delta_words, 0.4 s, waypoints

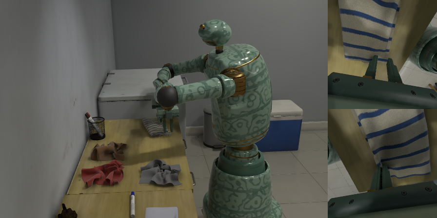R -29 715 1888, 0 100 1, -100 0 -4, 3. L 3 704 1704, 2 100 0, 98 -2 18, 24. Base. Camera 1482, -1 33 94, 100 3 0

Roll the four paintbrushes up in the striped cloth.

R tipaway 0 open 1 L left 4 up 2 away 2 tipaway 0 B500500501
